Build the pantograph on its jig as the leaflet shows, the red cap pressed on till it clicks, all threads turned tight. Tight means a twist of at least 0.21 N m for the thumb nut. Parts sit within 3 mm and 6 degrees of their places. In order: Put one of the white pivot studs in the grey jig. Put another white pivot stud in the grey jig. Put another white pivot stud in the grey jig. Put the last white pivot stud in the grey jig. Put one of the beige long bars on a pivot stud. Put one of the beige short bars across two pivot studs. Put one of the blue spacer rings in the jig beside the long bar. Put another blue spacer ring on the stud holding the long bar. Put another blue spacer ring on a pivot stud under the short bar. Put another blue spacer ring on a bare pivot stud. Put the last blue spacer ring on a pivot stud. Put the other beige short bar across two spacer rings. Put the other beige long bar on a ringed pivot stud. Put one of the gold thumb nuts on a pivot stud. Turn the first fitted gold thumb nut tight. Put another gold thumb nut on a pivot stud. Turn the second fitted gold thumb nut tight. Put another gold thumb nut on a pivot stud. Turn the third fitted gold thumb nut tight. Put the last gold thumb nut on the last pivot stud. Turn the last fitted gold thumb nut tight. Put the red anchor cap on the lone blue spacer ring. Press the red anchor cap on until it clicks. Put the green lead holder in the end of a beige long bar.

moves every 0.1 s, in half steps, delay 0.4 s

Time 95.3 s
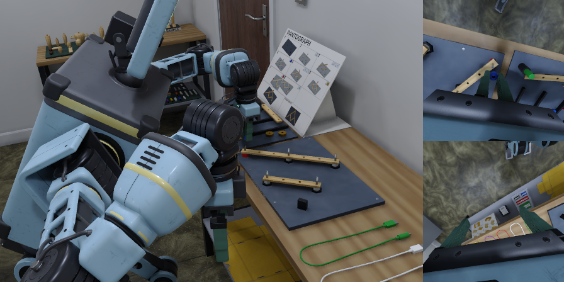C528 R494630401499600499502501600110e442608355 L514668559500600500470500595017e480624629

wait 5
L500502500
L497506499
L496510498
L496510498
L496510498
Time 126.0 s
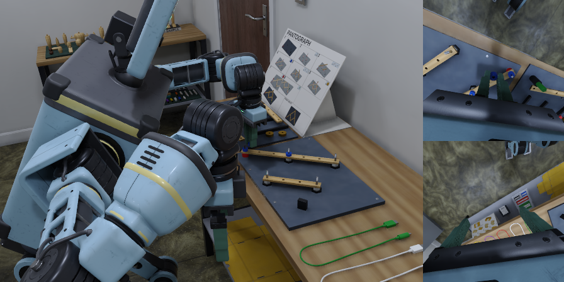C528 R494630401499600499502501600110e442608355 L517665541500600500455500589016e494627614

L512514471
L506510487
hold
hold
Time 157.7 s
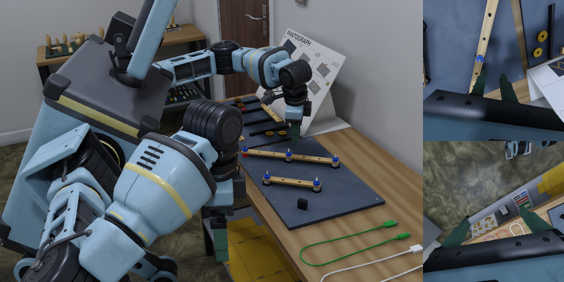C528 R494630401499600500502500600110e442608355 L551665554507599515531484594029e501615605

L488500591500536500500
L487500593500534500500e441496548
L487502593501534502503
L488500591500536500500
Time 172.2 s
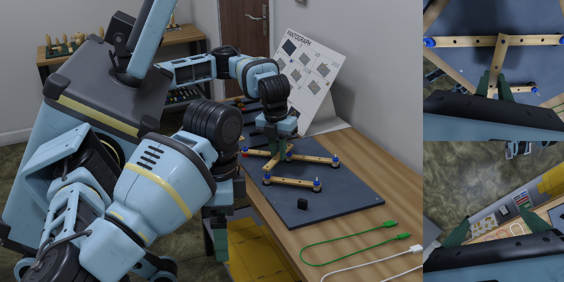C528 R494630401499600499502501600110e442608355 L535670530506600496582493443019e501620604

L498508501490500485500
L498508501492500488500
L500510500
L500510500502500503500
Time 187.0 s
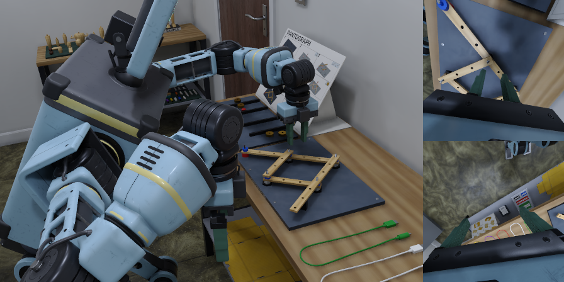C528 R493630401499600500502500600110e442608355 L550665544501600500593499536034e502615604

L494500557500464500500
L494500557501466502500
L494500557501466502500
L494502557500464500500
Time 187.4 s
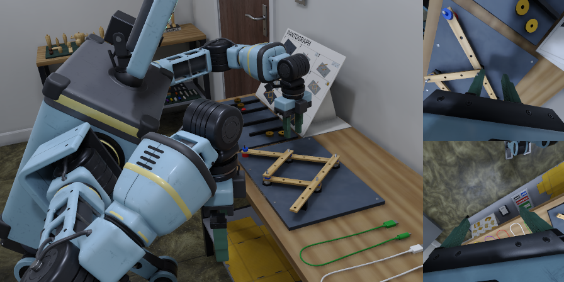C528 R493630401499600500502500600110e442608355 L549665557501600499580499560037e496616612

L494500557500464500500e473496528
L494500557500466500500e471496529
L496502555500466500503e473498525
L496508553500468500500e474502522
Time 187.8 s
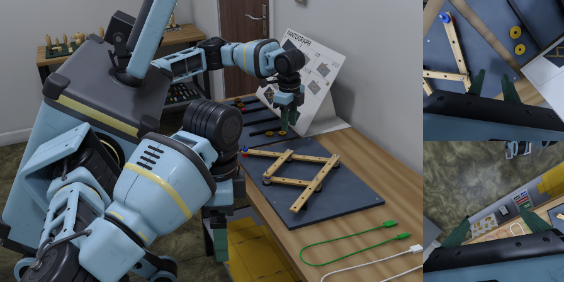C528 R493630401499600500502500600110e442608355 L548665569501600500561500579037e490616619

L497514547500470500500
L494534542500474500500
L495536529500482500500
L499532513
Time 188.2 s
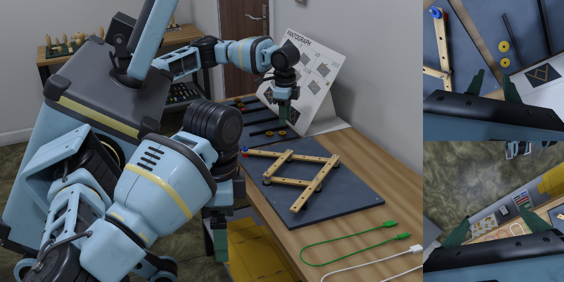C528 R494630401499600500502501600110e442609355 L547665581501600499539500592040e484616626

L499522503
L500512500
hold
hold
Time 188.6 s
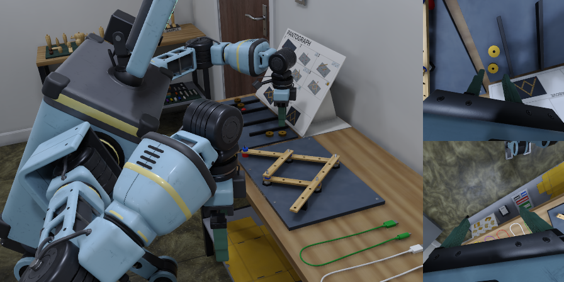C528 R493630401499600500502501600110e442608355 L546671589501600499523501597040e479618629

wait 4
L501506497500492500500
L501516497500484500500
L499528498500484500500
L499534498500486500500
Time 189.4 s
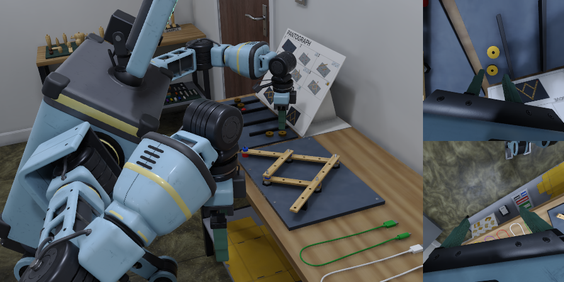C528 R493630401499600500502501600110e442608355 L547674589501600499523500597040e479619629

L499532498
L500524500
L500512500
hold
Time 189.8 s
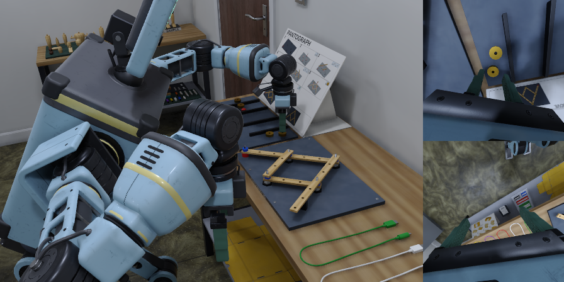C528 R493630401499600500502501600110e442608355 L547677589501600499514501599040e479620629

hold
L500500500500500500460
hold
hold
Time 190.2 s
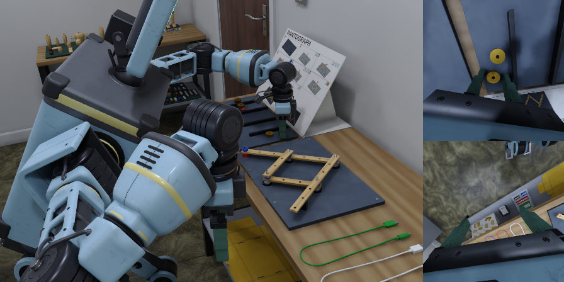C528 R494630401499600499502501600110e442608355 L546682588501600499511501599040e480622629

hold
L500486500
L500462500
L501440497500496500500
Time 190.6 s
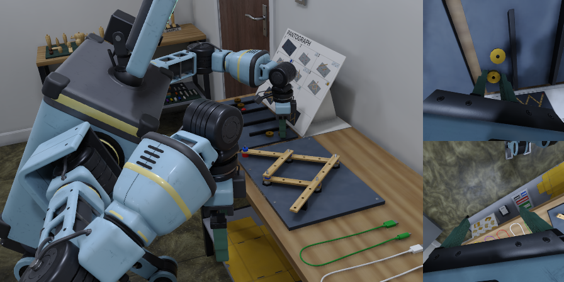C528 R493630401499600499502501600110e442608355 L547682588501600499511501599026e480622629

L501430490500490500500e505470497
L501438480500482500500
L499460472500474500500
L500480467500470500500
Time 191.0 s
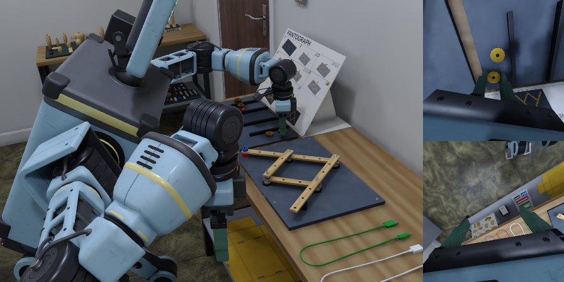C528 R494630401499600499502501600110e442608355 L547678588501600499511501599026e479621629

L501488466500468500500
L500492464500466500500
L499496462500464500500
L499498462500466500500
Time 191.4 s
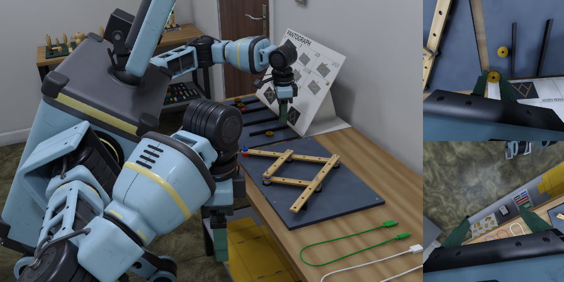C528 R493630401499600500503501600110e442608355 L546666585501600499498501600026e481616628

L500500464500466500500e518494483
L499500462500464500500e518490483
L499500462500464500500
L499500462498464501500
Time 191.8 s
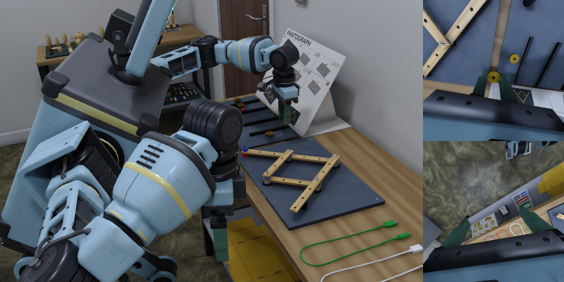C528 R493630401499600499502501600110e442608355 L546664577501600499473501596026e485616625

L500498464498464501500
L500500464500464500500
L499500462500466500500
L499500462500466500500
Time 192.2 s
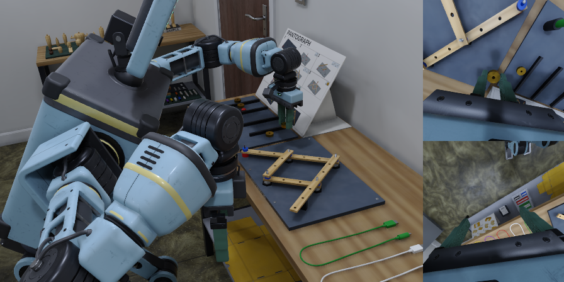C528 R493630401499600499502501600110e442608355 L546664568501600500448501586026e488615621

L500502464500466500500
L501502466499468498500
L500502467499468498500
L499502469500470500500e514492481
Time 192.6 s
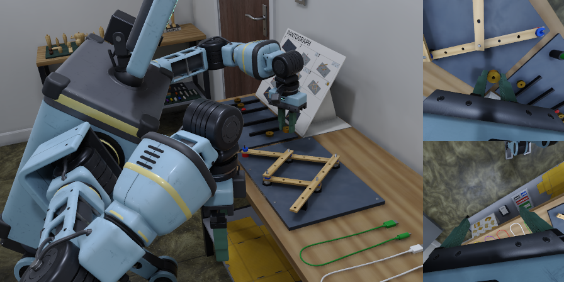C528 R494630401499600499502501600110e442608355 L546664560500600499427501569026e492615617

L499504472500474500500
L500506478500480500500
L500510486500486500500
L499510491500492500500
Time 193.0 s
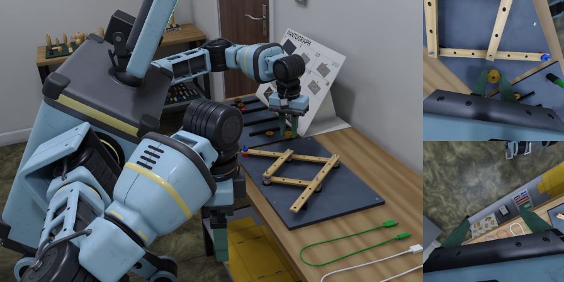C528 R494630401499600499502501600110e442608355 L546665553501600499412501548026e496616613

L499506496500496500500
hold
hold
hold
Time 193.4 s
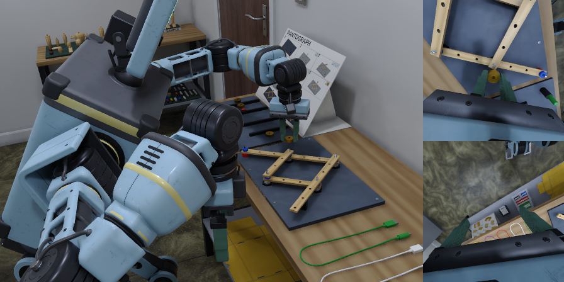C528 R493630401499600499502501600110e442608355 L546666548501600499406501534026e498615610

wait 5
L499500498
L498504497
L497506492
L497508492
L499508491
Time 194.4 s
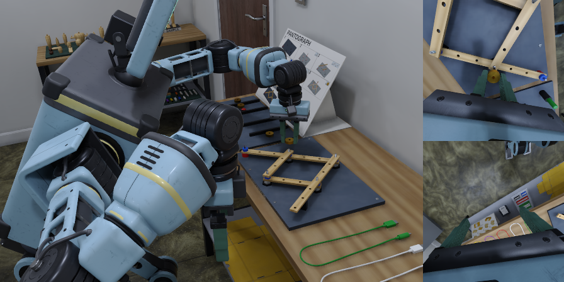C528 R493630401499600499502501600110e442608355 L546667547501600499405501532026e498616610

L498508494
L498508497
L499510498
L500510500
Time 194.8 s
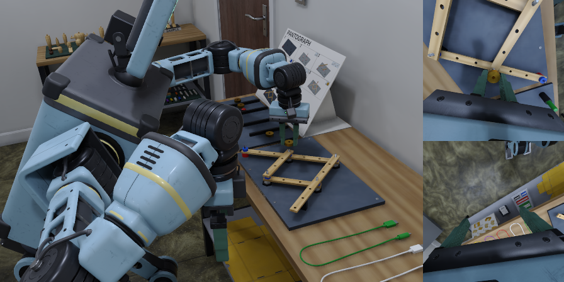C528 R493630401499600500502501600110e442608355 L545668546501600499405501532026e498616609

L500508500
L500508500
L500508500
L500506500
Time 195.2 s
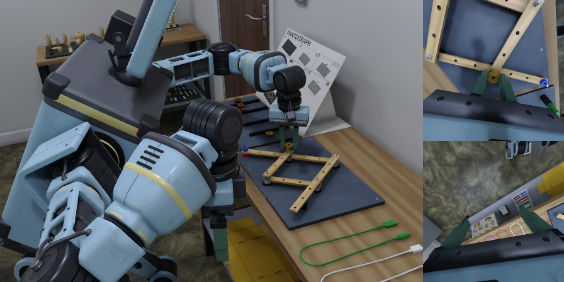C528 R493630401499600499502501600110e442608355 L545670545501600499405501532026e499617609

L500500500
hold
hold
hold
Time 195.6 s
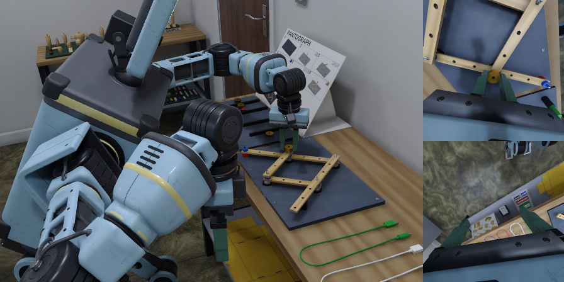C528 R493630401499600500502501600110e442608355 L545672545501600499405501532026e499618609

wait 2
L500500500500504500500
L500500500500530500500
L500502500500562500500
L500502500500576500500
L500502500500580500500
L500502500500580500500
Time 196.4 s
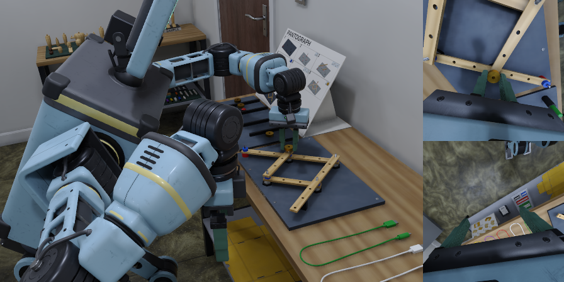C528 R493630401499600500502501600110e442608355 L545672545501600499407501536026e499618609

L500502500500580500500
L500502500500582500500
L500502500500582500500
L500502500500580500500
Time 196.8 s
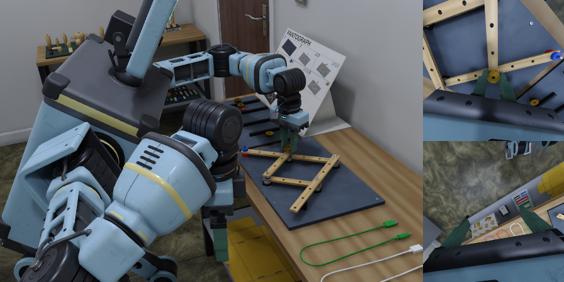C528 R493630401499600500502501600110e442608355 L545672545501600499441501580025e499619609

L500504500500580500500
L500502500500580500500
L500502500500580500500
L500502500500582500500
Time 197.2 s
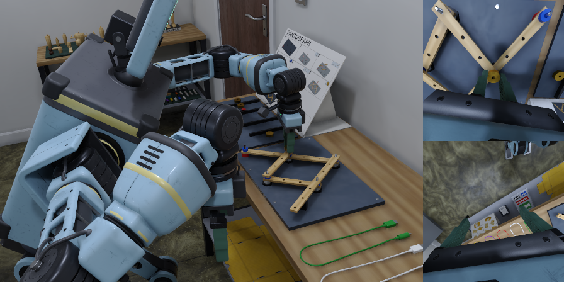C528 R493630401499600500502501600110e442608355 L545672545501600499497501600025e499620609

L500502500502582499500
L500502500502580499500
L500502500500580500500
L500502500500580500500
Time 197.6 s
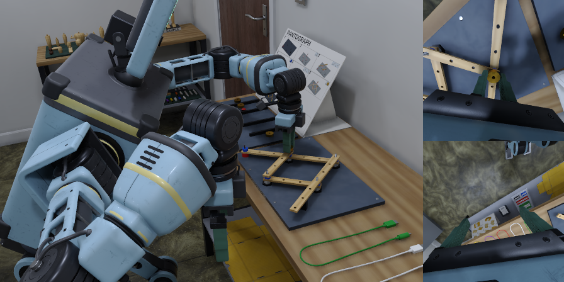C528 R493630401499600500502501600110e442608355 L545672545501600499554501584025e499621608

L500502500500580500500
L500502500500582500500
L500502500500582500500
L500502500500580500500
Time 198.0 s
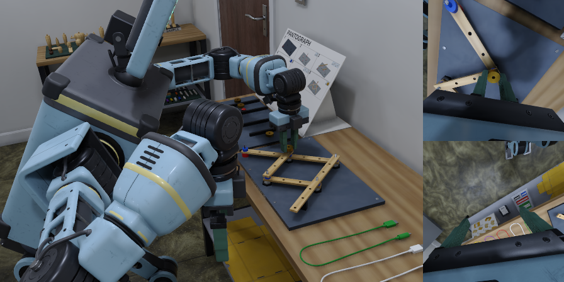C528 R493630401499600500502501600110e442608355 L545672545501600499593500538025e499622608

L500502500500580500500
L500500500500580500500
L500500500500580500500
L500502500500582500500
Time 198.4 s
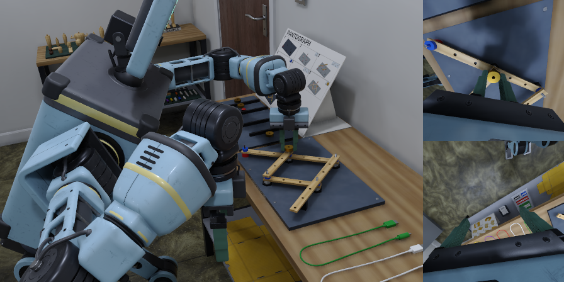C528 R493630401499600500502501600110e442608355 L545672545501600499598499478025e499622608

L500500500500582500500
L501500502500580500500
L501502502500580500500
L499502503500580500500
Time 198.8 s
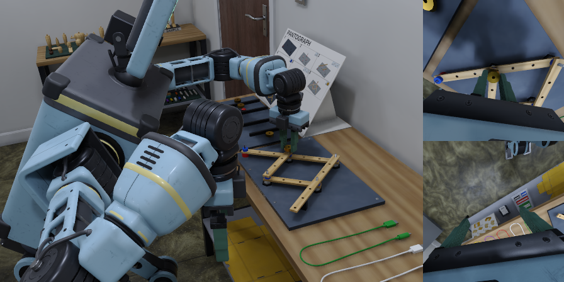C528 R493630401499600500502501600110e442608355 L545672545501600499568499426025e499623608

L501502502500580500500
L501502502500582500500
L501502502500582500500
L501502502500580500500
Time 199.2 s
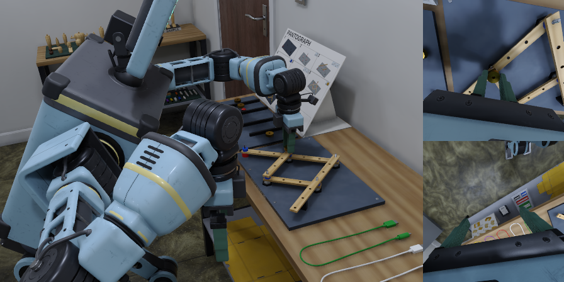C528 R493630401499600500502501600110e442608355 L545672545501600499513499401025e499623608

L501502502500572500500
L500502500500544500500
hold
hold
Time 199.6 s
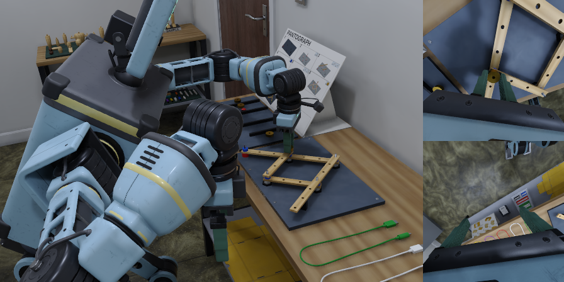C528 R493630401499600500502501600110e442608355 L545672545500600499454499411025e499624608

L500502500500492500511
L500502500500454500500
L500502500502414499500e500496500
L502498499502396499500
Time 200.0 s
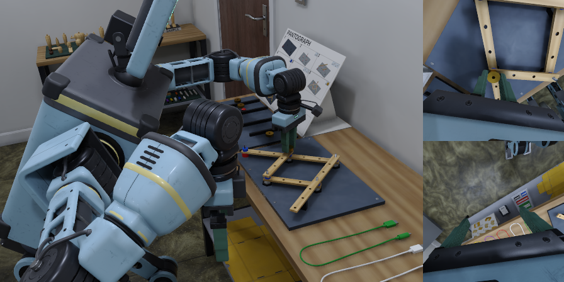C528 R493630401499600500502501600110e442608355 L545672545500600499432499427025e499624608

L502498499500392500500
L500500500500392500500
L500500500500392500500e500502500
L499500498500392500500
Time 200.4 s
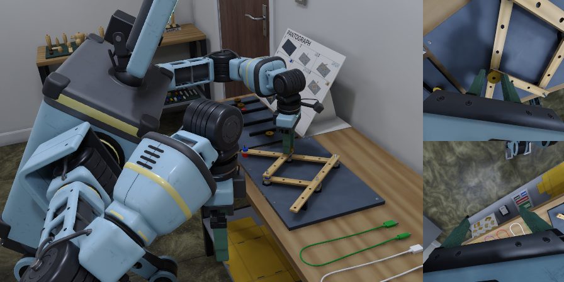C528 R494630401499600499502501600110e442608355 L545672545501600499469500405036e499624608

L500500500500392500500
L500500500500392500500e500500500
L500500500500392500500
L500500500500392500500
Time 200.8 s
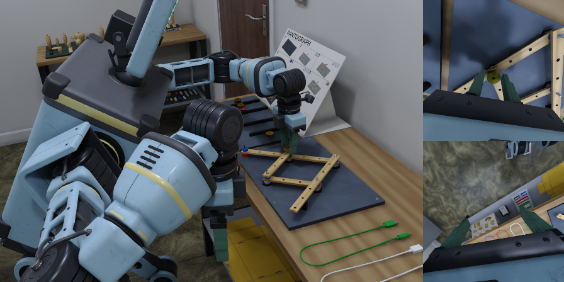C528 R493630401499600499502501600110e442608355 L545672545501600499548499412036e499625608

L500502500500392500500
L500500500500390500500e500500500
L500500500500390500500
L500500500500392500500
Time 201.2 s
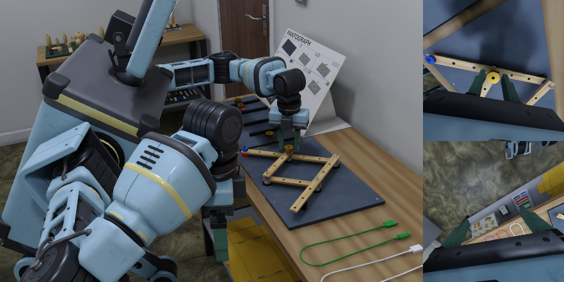C528 R493630401499600500502501600110e442608355 L545672545501600499597499474036e499625608

L500500500500392500500
L500500500500392500500e500502500
L500500500500392500500
L500500500500392500500
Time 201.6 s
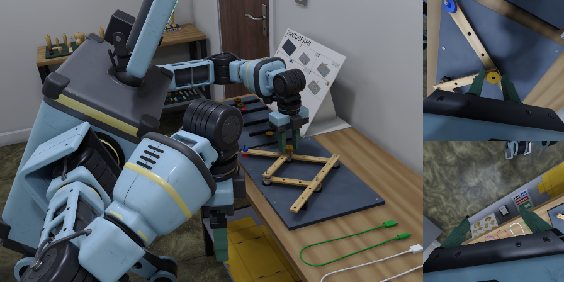C528 R493630401499600500502501600110e442608355 L545672545501600499585500553036e499626608

L500500500500392500500e498504501
L500500500500392500500
L500500500500392500500
L500500500500392500500e498504501
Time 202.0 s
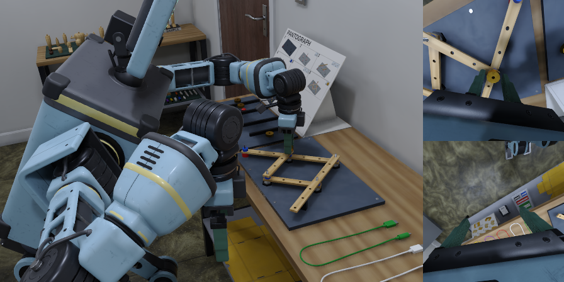C528 R493630401499600499502501600110e442608355 L545672545501600499520500598036e499627608

L500500500500392500500
L500500500500392500500
L500502500500392500500e498506501
L500500500500392500500
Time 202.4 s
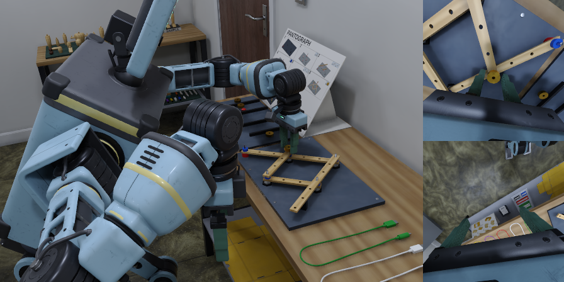C528 R493630401499600499502501600110e442608355 L545672545501600499442501582036e499629607

L500500500500406500464
L500500500500482500500
L500500500500562500500e499492503
L500500500500600500500
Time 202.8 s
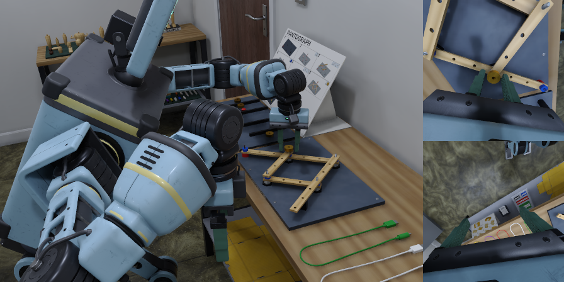C528 R493630401499600499502501600110e442608355 L545672545500600499401501514036e499630607

L500500500500608500500
L500500500500608500500
L500500500500608500500e501490502
L500500500500608500500
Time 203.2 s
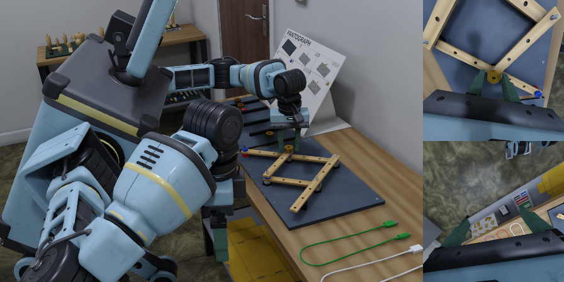C528 R494630401499600500502501600110e442608355 L545672545500600499402501519036e499630607

L500500500500608500500
L500500500500610500500
L500500500500610500500e499490503
L500500500500608500500
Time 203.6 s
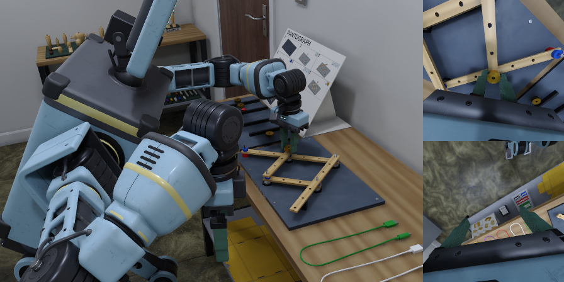C528 R493630401499600499502501600110e442608355 L545672545501600499446501584027e499629607

L501500502500608500500
L501500502500608500500
L501500502500608500500e499492503
L500500500500608500500
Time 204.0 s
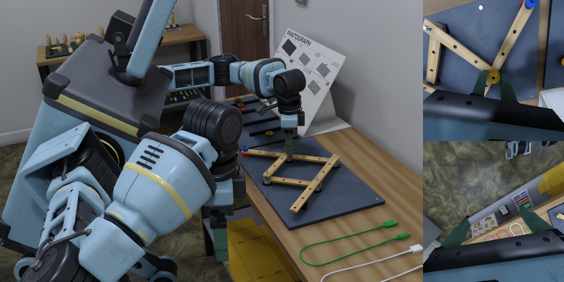C528 R493630401499600500502501600110e442608355 L545672545501600499524501597027e499628608

L500500500502608499500
L500500500502608499500
L501500502500608500500e499492503
L501500502500608500500
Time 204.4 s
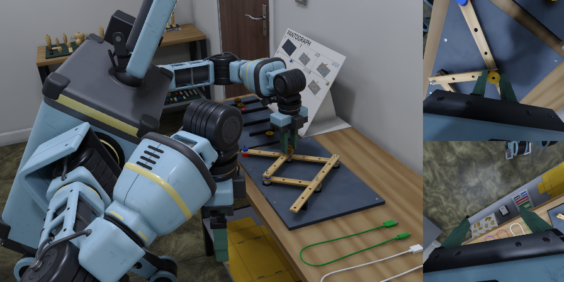C528 R493630401499600499502501600110e442608355 L545672545500600499587500549027e499627608

L501500502499608498500
L500500500499608498500
L500500500500610500500e500492500
L500500500502610499500
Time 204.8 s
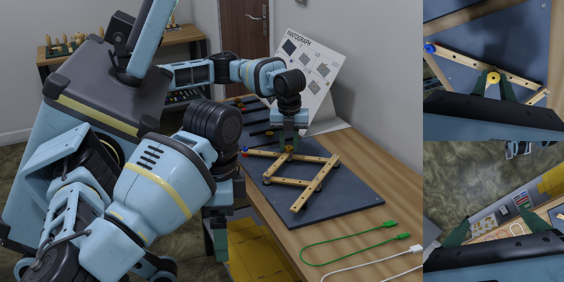C528 R493630401499600499502501600110e442608355 L545672545500600499596499471027e499626608

L500500500500608500500
L500500500500608500500
L500500500500608500500e499490503
L500500500500608500500
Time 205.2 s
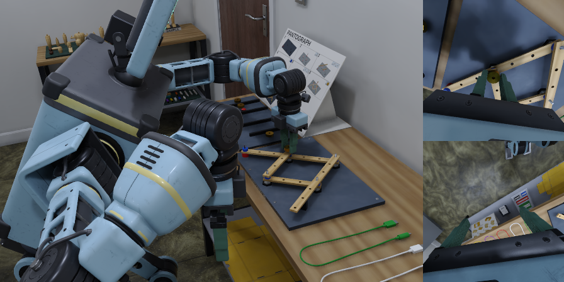C528 R494630401499600500502501600110e442608355 L545672545500600499544499410027e499625608

L500500500500602500500
L500500500500564500500
hold
L500500500500504500500
